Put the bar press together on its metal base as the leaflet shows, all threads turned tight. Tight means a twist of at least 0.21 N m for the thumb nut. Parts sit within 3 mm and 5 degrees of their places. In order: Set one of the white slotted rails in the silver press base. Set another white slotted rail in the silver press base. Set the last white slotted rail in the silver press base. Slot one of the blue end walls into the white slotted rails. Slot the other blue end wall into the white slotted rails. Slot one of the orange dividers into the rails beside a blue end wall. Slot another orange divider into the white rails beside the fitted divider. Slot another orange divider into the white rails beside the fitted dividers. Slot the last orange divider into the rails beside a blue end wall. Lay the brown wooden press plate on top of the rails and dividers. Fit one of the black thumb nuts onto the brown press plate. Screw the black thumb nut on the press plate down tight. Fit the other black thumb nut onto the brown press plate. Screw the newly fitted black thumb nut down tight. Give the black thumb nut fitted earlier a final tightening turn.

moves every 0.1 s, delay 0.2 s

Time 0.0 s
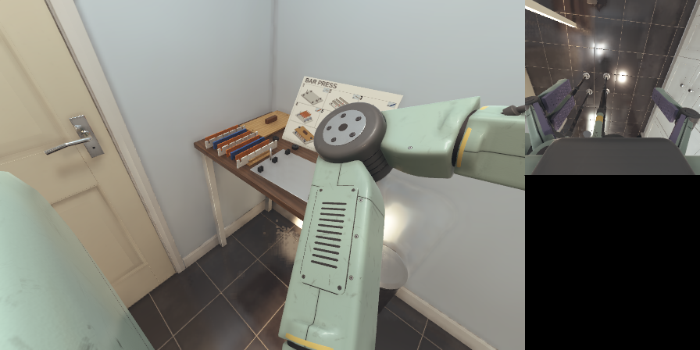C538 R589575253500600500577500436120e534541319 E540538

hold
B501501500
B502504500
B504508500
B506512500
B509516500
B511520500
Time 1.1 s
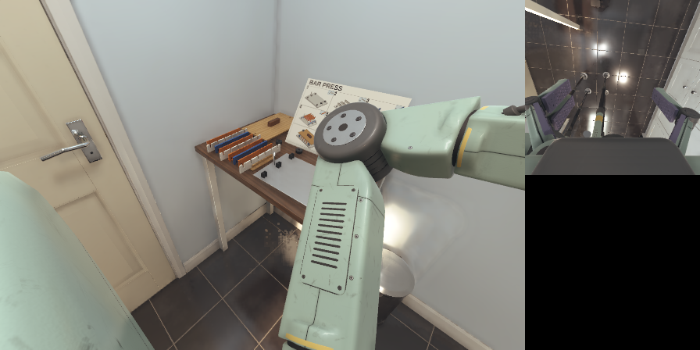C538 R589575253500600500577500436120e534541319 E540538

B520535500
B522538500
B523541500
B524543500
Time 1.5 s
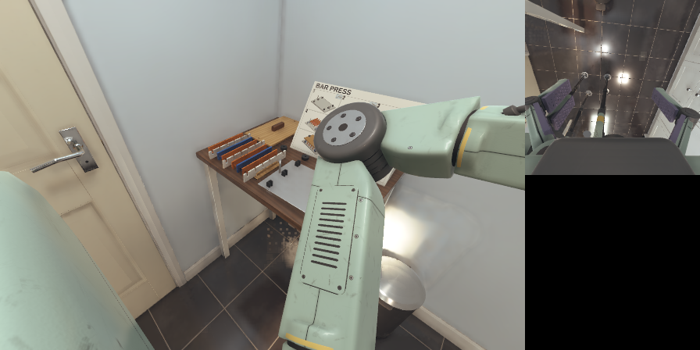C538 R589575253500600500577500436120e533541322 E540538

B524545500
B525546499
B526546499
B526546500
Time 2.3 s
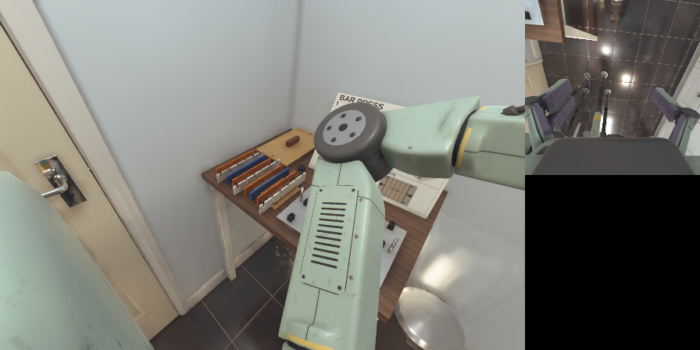C538 R589575253500600500577500436120e534541319 E540538

B524544500
B524544500
B524542500
B522538500
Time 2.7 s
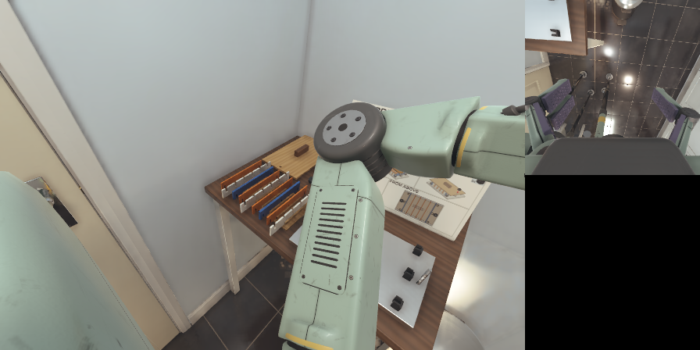C538 R589575253500600500577500436120e532541322 E540538

B521537500
B519534499
B517531499
B515528500
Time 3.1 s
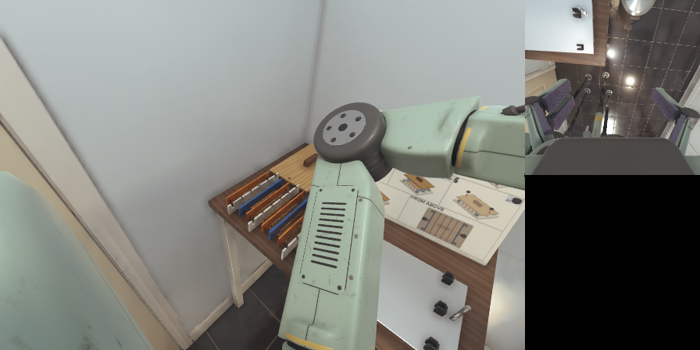C538 R589575253500600500577500436120e533541321 E540538

B513524500
B512521500
B510517500
B508513500
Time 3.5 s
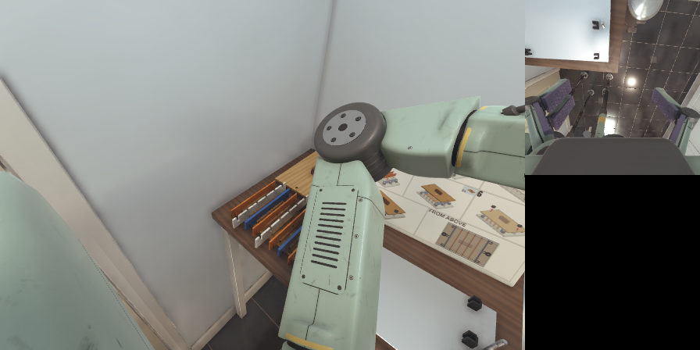C538 R589575253500600500577500436120e534541319 E540538

B505509500
B503505500
hold
hold
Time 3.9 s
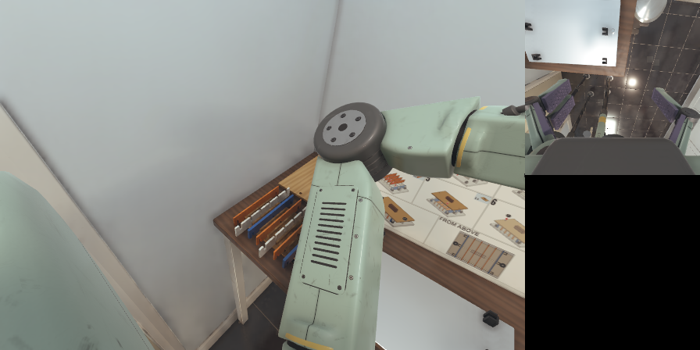C538 R589575253500600500577500436120e534541320 E540538

hold
hold
hold
E493503
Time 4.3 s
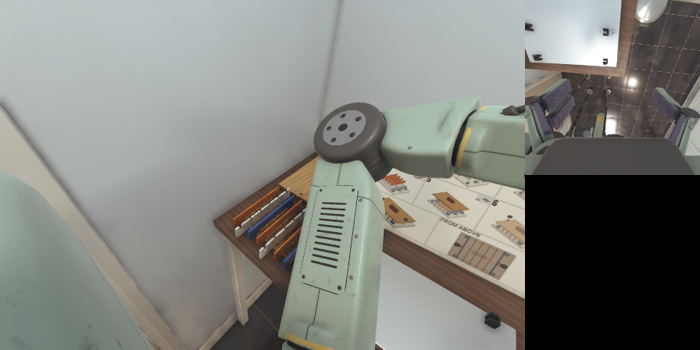C538 R589575253500600500577500436120e534541319 E540538

E471513
E440527
E414539
E406542
E424534
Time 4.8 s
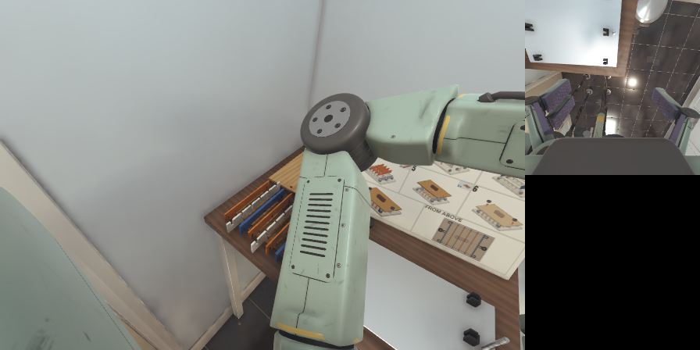C541 R585574265500600500585500447120e521540324 E532541

hold
hold
hold
hold
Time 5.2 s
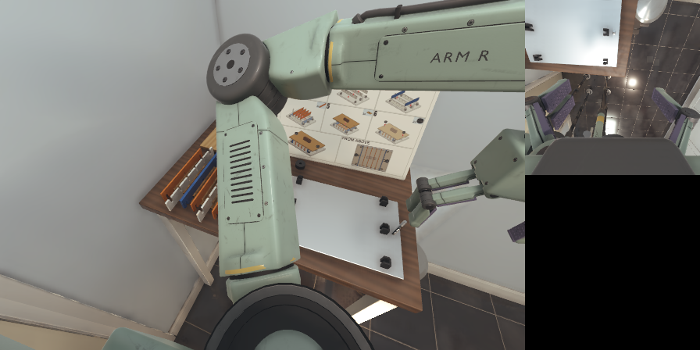C549 R570571291500600500597500475120e492537327 E514549

hold
hold
hold
R487505508500500500460
R473510516500501500460
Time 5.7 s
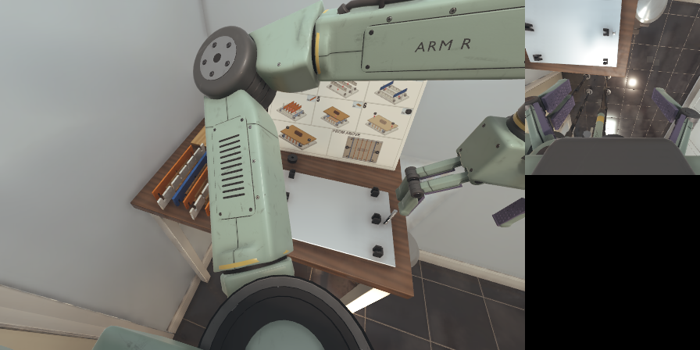C549 R569571292500600500597500476120e491537327 E514550

R460514524500501500460e455525500
R456516526500502500460e443517489
R453517527500501500460e437510478
R453517527500501501460e439508473
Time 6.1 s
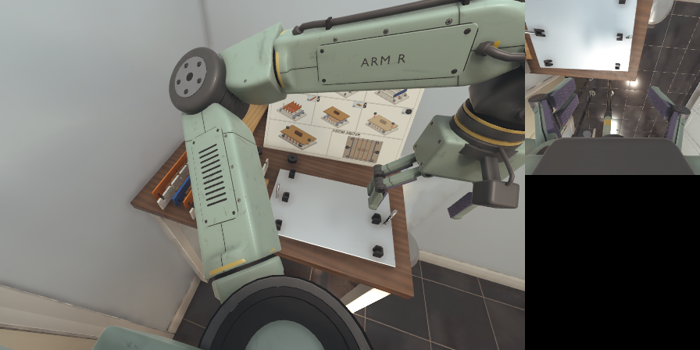C549 R557575299500600500597500475106e480543328 E514550

R454516527500502501460e444506468
R454516527500502501460e447504463
R454516527500501501460e450505461
R454516527500501500460e457504459
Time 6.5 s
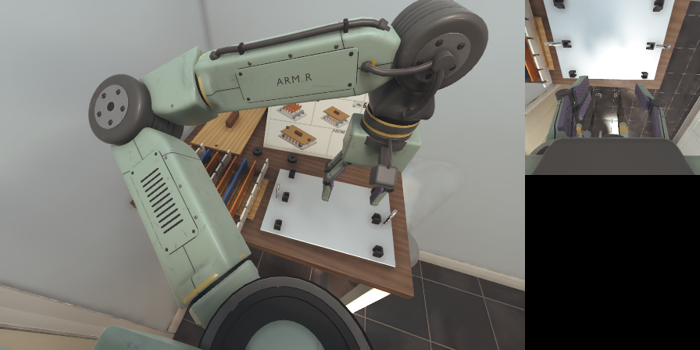C549 R536583311500600499596499472065e449548313 E514550

R455517527501501501460e463500458
R453517528501501501500e468503460
R453517528501502501500e473503462
R455517527e478503465
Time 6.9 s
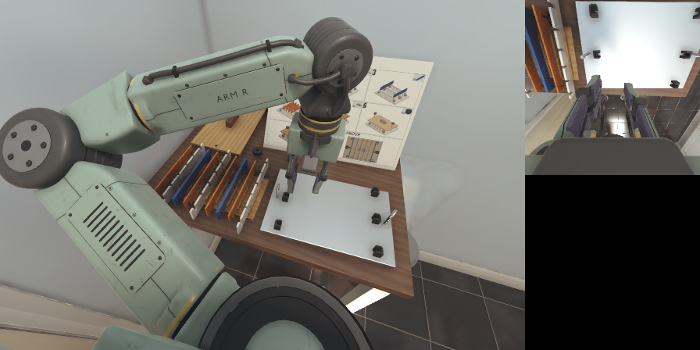C549 R517591323500600500596500471029e433550297 E514550

R455518527e481510472
R457520526500501500500e484519480
R470524519e489520489
R484527510
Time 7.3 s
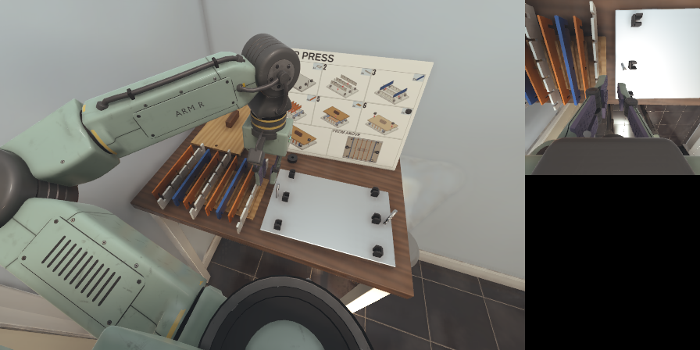C549 R498598334501600499595499469016e424555285 E514550

R495518504
hold
hold
hold
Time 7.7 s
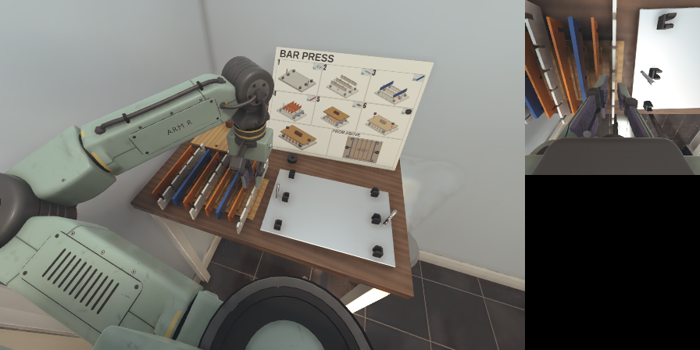C549 R493606336500600499595499469016e422560283 E514550

hold
R502510499
R503521499501501501500
R502526499
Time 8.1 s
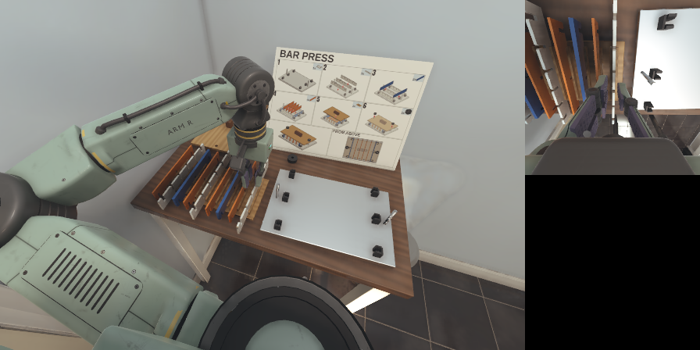C549 R494606337500600500595500469016e422560283 E514550

R501523500500500500500
R500514500
hold
R500500500
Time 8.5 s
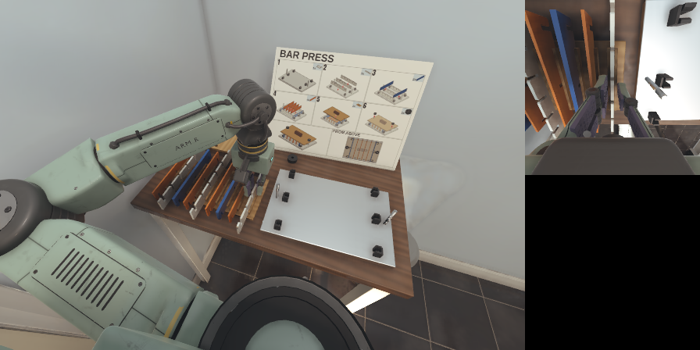C549 R494616336500600500595500468016e422565284 E514550

R500500500500500500484
R500500500
hold
hold
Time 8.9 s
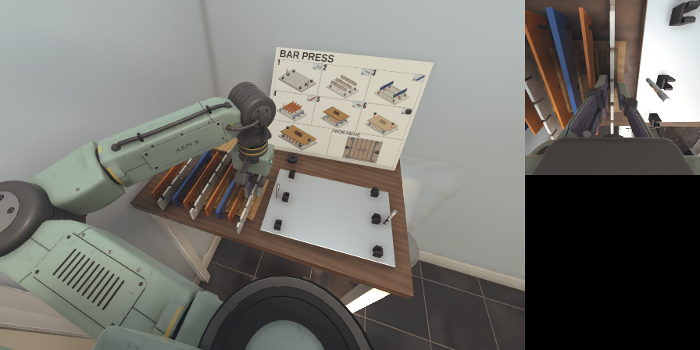C549 R494616336500600500595500468010e422565284 E514550

hold
hold
hold
hold
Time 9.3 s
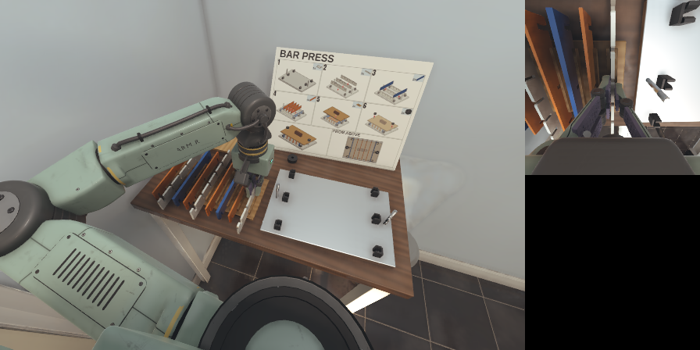C549 R494616336500600500595500468004e422565284 E514550

R500483500e501487498
R501465500
R505452501500504500500
R510453502500508500500e510470506
R516466503500514500500e514466508
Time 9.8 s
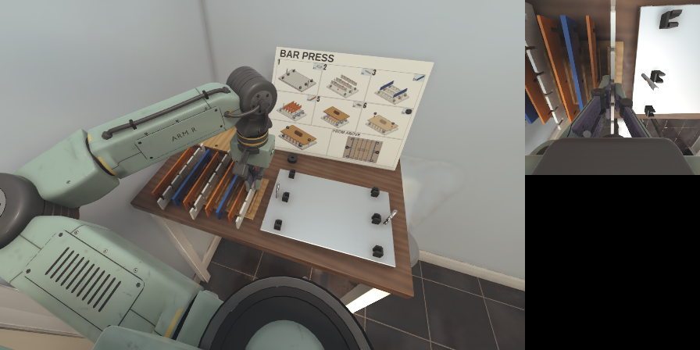C549 R495604336500600500594500467004e423559284 E514550

R522481503500518501500e515476514
R525494503499520501500e514493522
R526498504499521500500e514500525
R525500504499521500500
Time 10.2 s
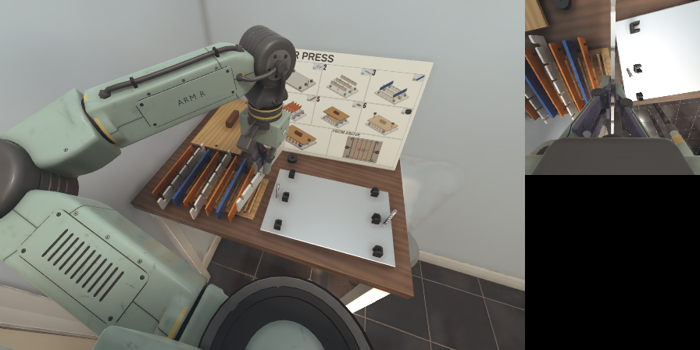C549 R503594337499600500584501446004e429549290 E514550

R524500504500520500500
R525500504500520500500
R525500504500520500500
R525500504500520501500
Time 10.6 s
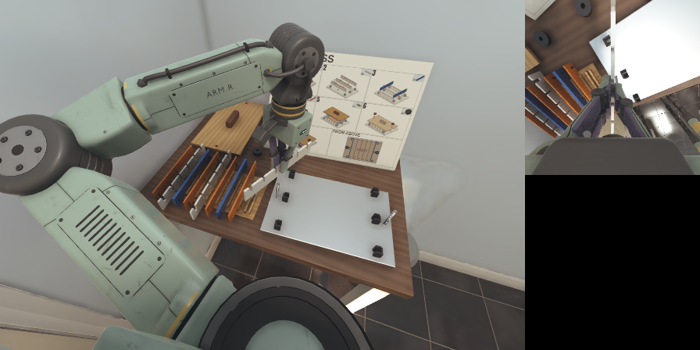C549 R512595339498600500567501426004e433550298 E514550

R525500504500520501500e518499520
R525500503500520500500
R525500503500520500500
R525499504500520500500
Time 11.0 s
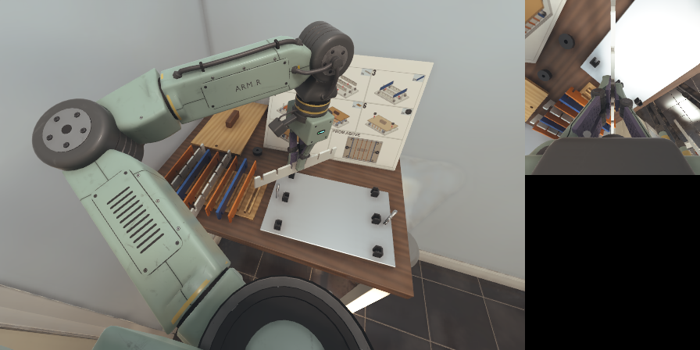C549 R524595341497600500540501408004e443551309 E514550

R525500504500520500500
R525500504500521500500e521501517
R525500504500520500500
R524500504500520501500e521495513
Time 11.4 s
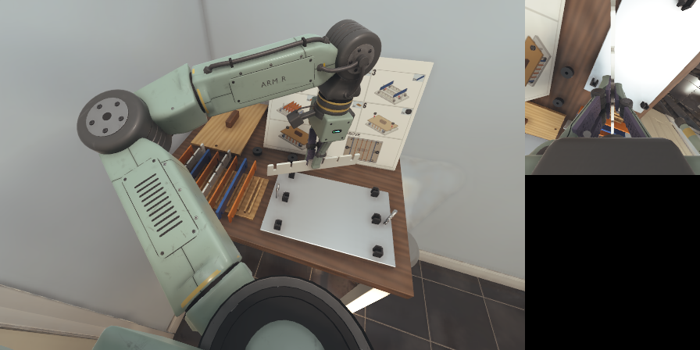C549 R534595342497600500511501401004e452552317 E514550

R524502503500520501500e521488509
R524508503500520500500e520492509
R524517503500519500500e518504512
R515526503500512500500e512513511
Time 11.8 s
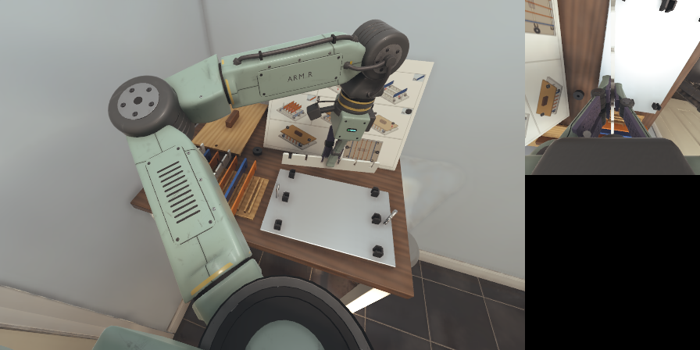C549 R544596344496600501482500402004e461549322 E514550

R507530502500505499500e503515506
R501520500500501499500
hold
R500500500
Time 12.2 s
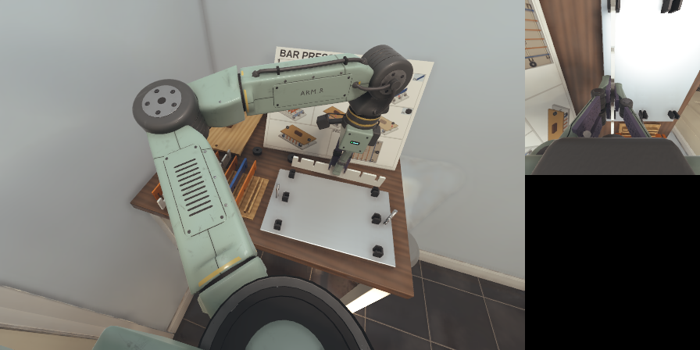C549 R549606344496600501471500404004e463554325 E514550

hold
R500500500
R500503500
R500505500501501501500
R500507500
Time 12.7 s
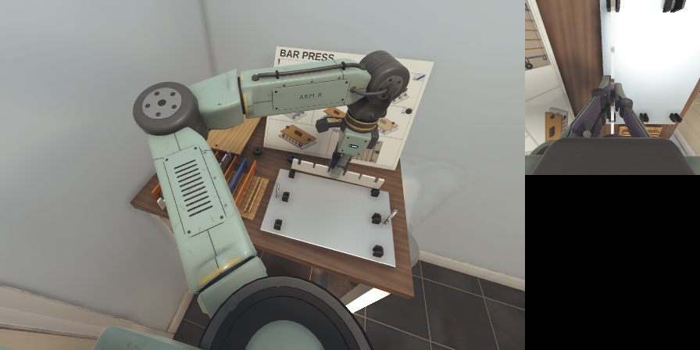C549 R549607344496600501472500404004e463555325 E514550

R501506500500500500500
R501505500
R501504500
R501506499500500499500
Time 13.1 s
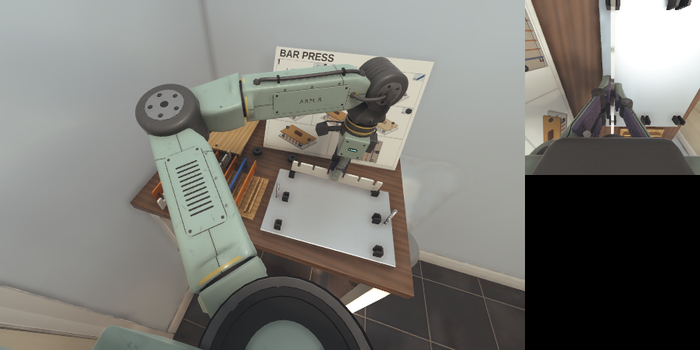C549 R549609344496600501471500404004e463556326 E514550

R500509499500500498500
R499510500499500497500
R499510501499500497500
hold
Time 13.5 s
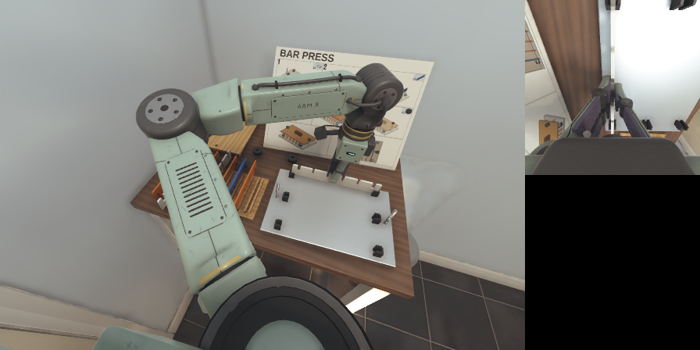C549 R549612344498600501471501404004e463557326 E514550

R500502500
hold
hold
R500501500500500500510
hold
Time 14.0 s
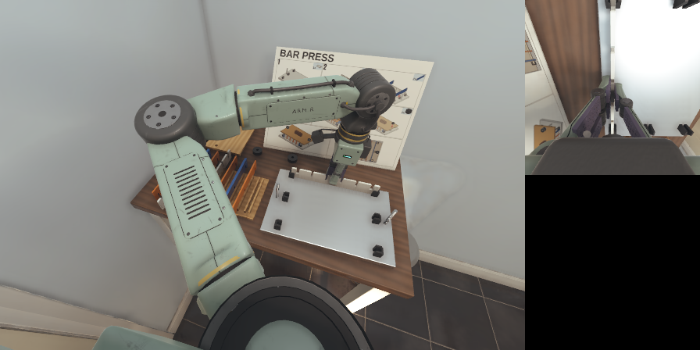C549 R549614344500600501471501404004e461560325 E514550

hold
hold
hold
hold
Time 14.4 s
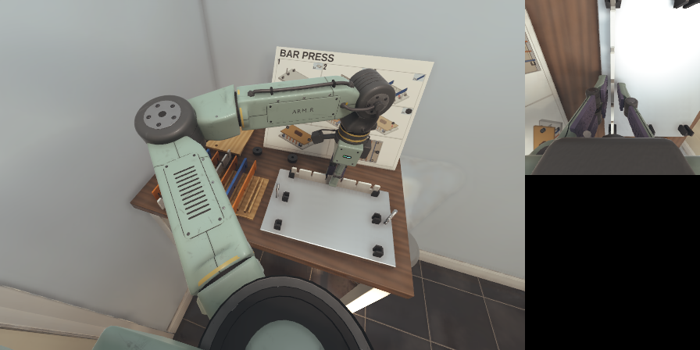C549 R549614344500600501471501404016e461560325 E514550

R500484500
R498468500500499500500e500482496
R489462500500494500500e493479491
R478467500500489500500e484482485
R469481501499484500500e475490481
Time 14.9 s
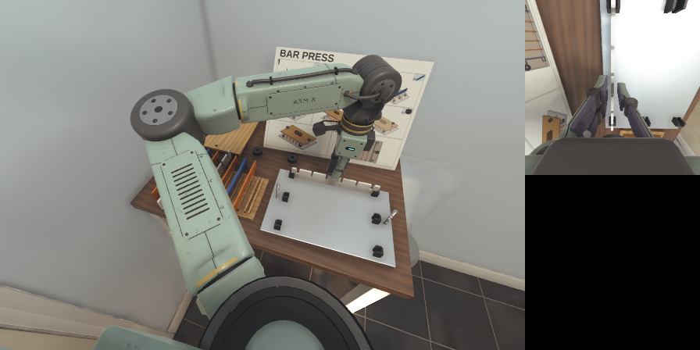C549 R548606344500600501472501404016e461557325 E514550

R464493501499481500500
R462500501500480500500
R464500501500481500500
R464500501500481500500e474498476
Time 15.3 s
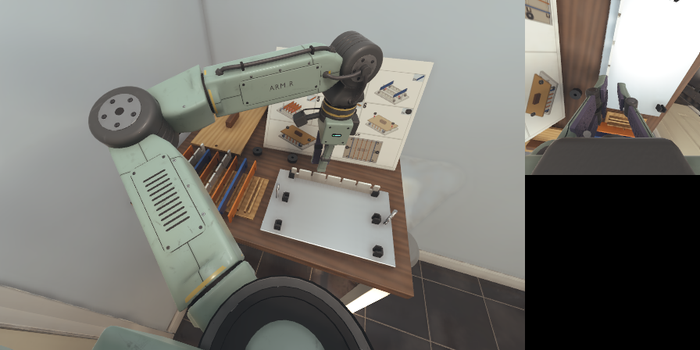C549 R535599345500600500496500400016e452552318 E514550

R463500501499481501500e475497475
R462500500499480501500e476498474
R463500500500480500500e477500473
R463500501500480500500e479499473
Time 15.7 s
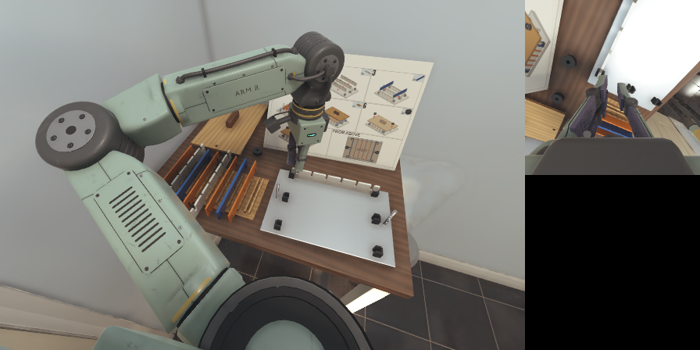C549 R520599345500600500523500403016e441552308 E514550

R463500501500481500500e481499473
R462500501500480501500
R462500500500480501500
R462500501499480500500
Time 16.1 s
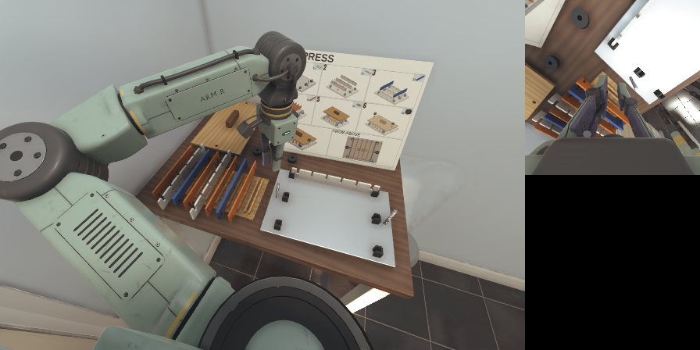C549 R503599345500600501552500415016e430552294 E514550

R463500501500481500500e487499474
R463500501500481500500e489497474
R464500500500481501500e490497475
R463500500500480500500e491500476
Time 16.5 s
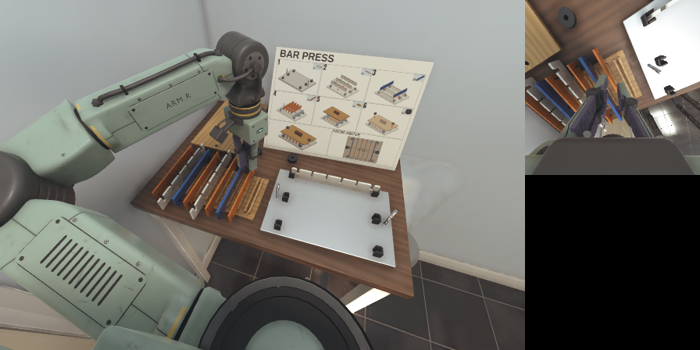C549 R487599346500600500574500432016e424552283 E514550

R463501501500480500500e492499477
R463504501500480500500
R464509501500482501500
R474519501500487501500
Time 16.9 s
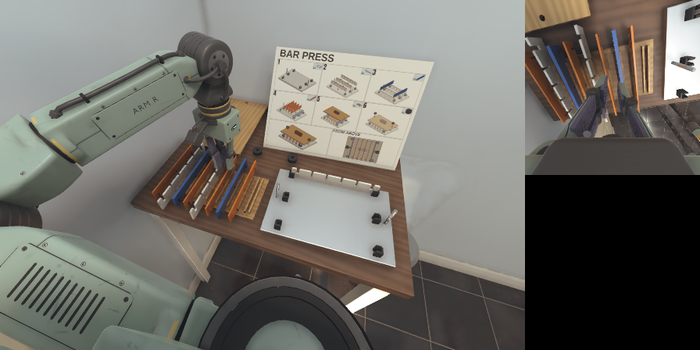C549 R472600346500600500590500456016e420553273 E514550

R486525500500493500500
R495519500500497500500
hold
R500500500
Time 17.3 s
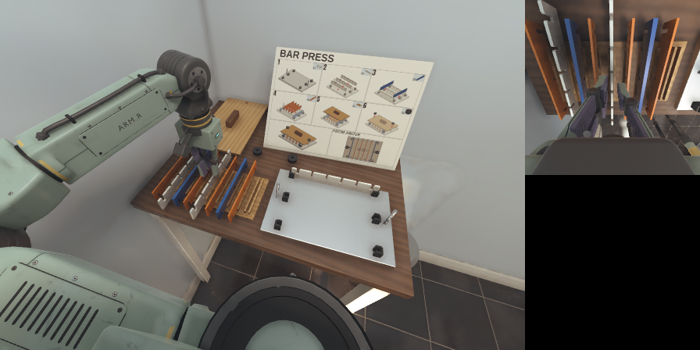C549 R465607346500600500595499468016e418556270 E514550

hold
R500501500
R500508500e500500500
R500516500e499503499
R500520500
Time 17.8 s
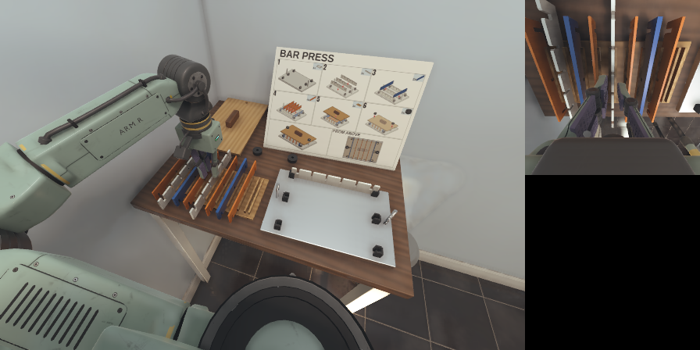C549 R465608346500600500595500468016e418557269 E514550

R500518500
R500510500
hold
R500500500
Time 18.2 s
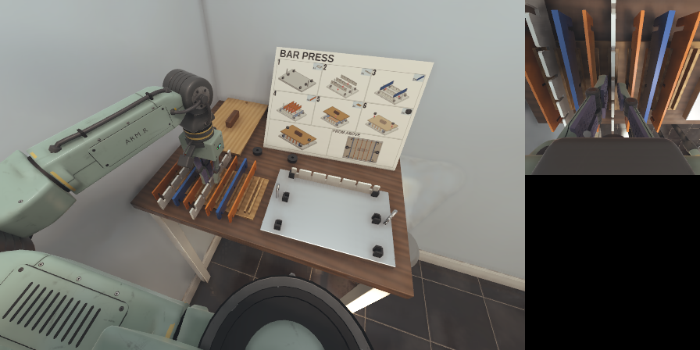C549 R465616346500600500595500468016e417560269 E514550

R500500500500500501484
hold
R500500500500500500500
hold
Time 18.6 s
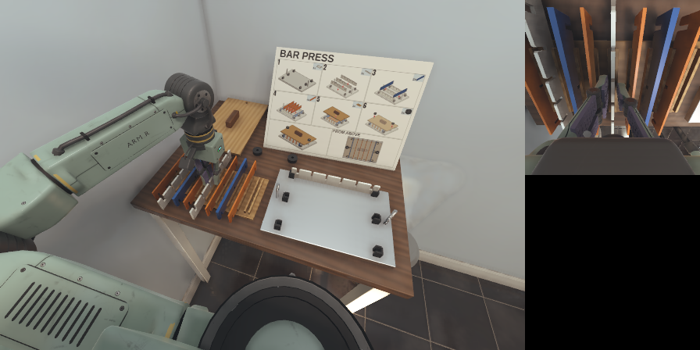C549 R465616346499600500595501468008e418560269 E514550

R500500500
hold
hold
hold
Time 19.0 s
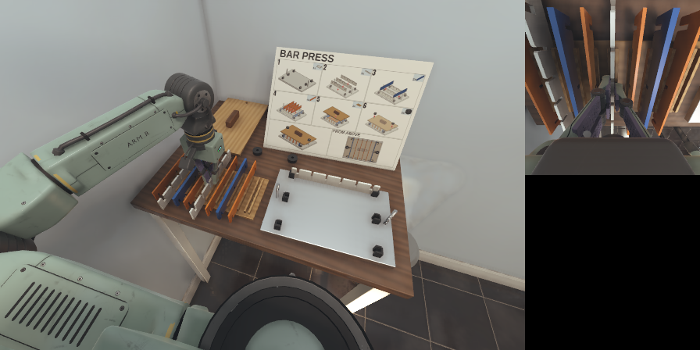C549 R465616346500600500595500468004e417560269 E514550

R500483500
R501464500
R506451498500503500500e506476501
R513452496500507500500e508475504
R523466494499513501500e508481509
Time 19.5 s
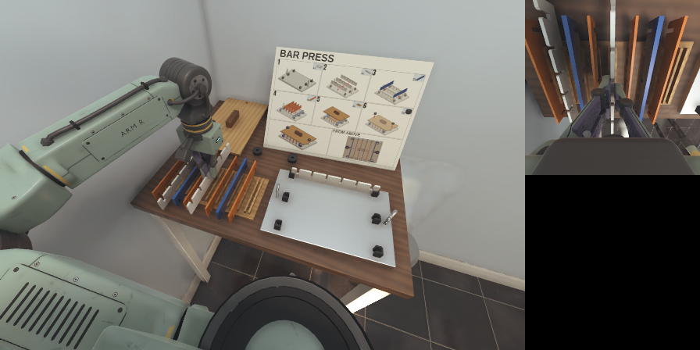C549 R466604346500600500594500467004e419555269 E514550

R532483491499518501500e506492513
R536496490499520500500e505498515
R536499490499521500500
R536500490499521500500
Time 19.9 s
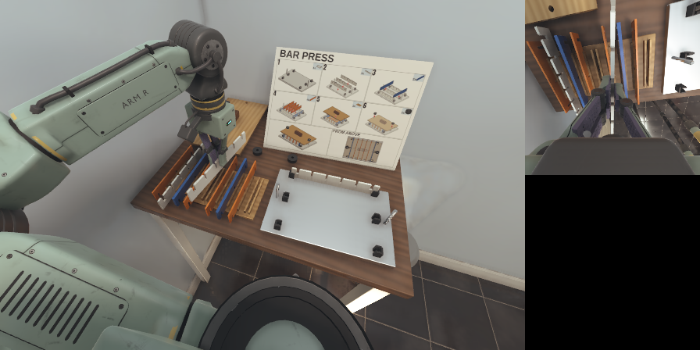C549 R477595342499600500584501446004e422550274 E514550

R537500490500521500500
R536500490500520500500e509499520
R536500490499521500500e511497522
R537500490499521500500e512498524
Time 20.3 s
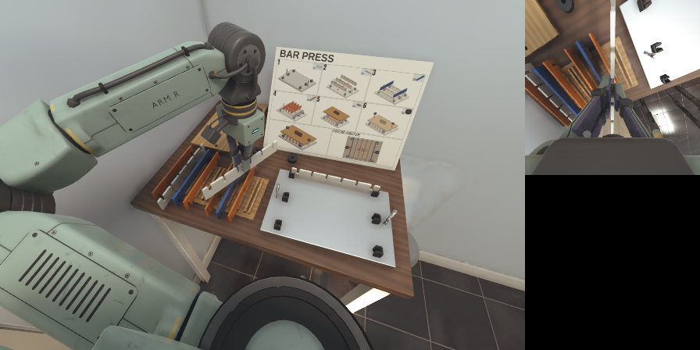C549 R492594338498600500565501424004e425550282 E514550

R536500490500520500500e514499525
R536500490500520500500e515499525
R536500490499521500500e517498526
R536500490499521500500e519498527
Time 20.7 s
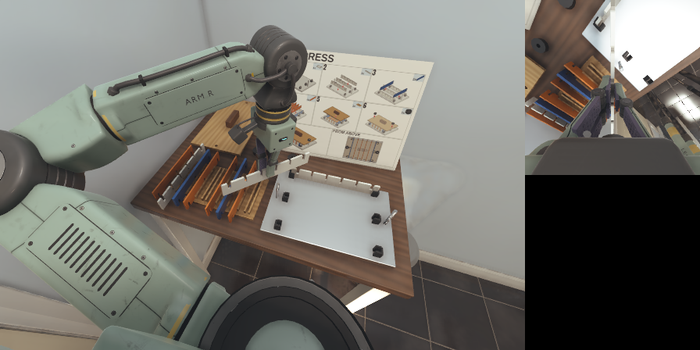C549 R505595335497600500544501410004e429549290 E514550

R536500489500520500500e521498527
R536500490500520500500e522498527
R536500490499521500500e525498527
R536500490499521500500
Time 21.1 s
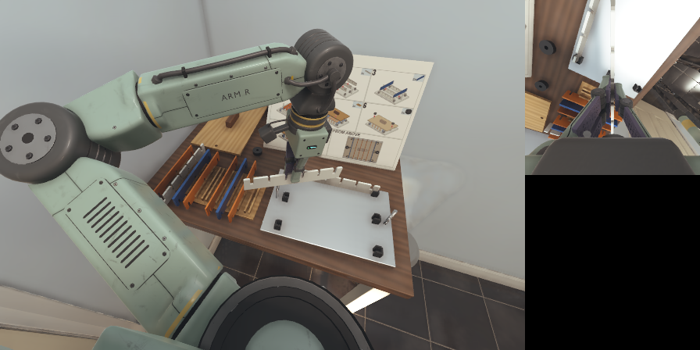C549 R522595330496600501512501401004e439548303 E514550

R535501490500520500500
R536508490500520500500
R533517491500518500500e527506524
R521527494500512500500e516509516
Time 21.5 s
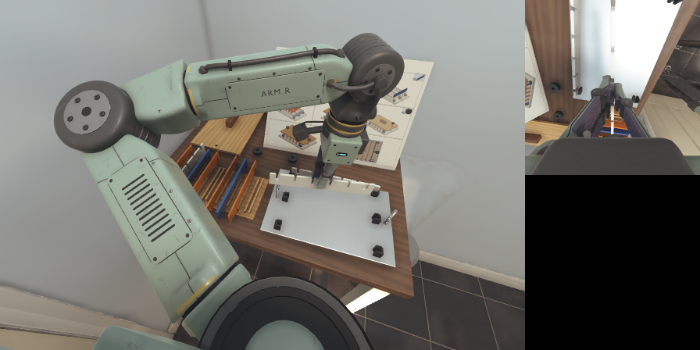C549 R537596326496600501482500402004e451548315 E514550

R508530498e505511508
R501521499500501499500e499511503
Re498504500
hold
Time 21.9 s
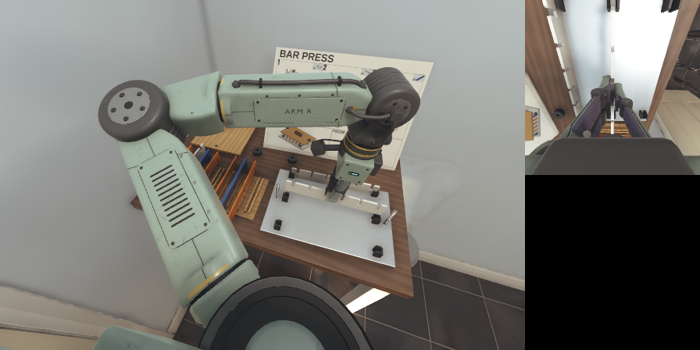C549 R543606324496600501471500404004e455552320 E514550

hold
R500502500
R500505500
R500507500
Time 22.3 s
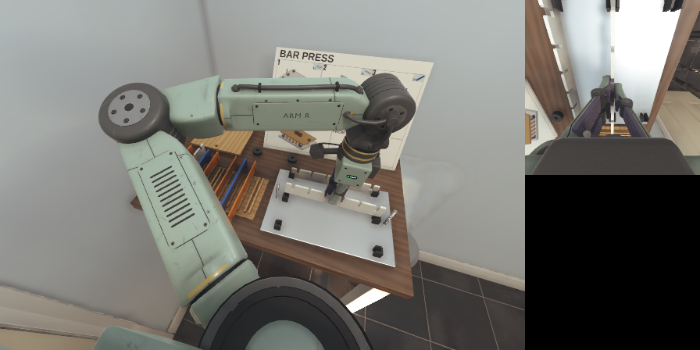C549 R542607324496600502471500404004e455552319 E514550

R500507500
R501505500
R502504500
R501505500500500499500
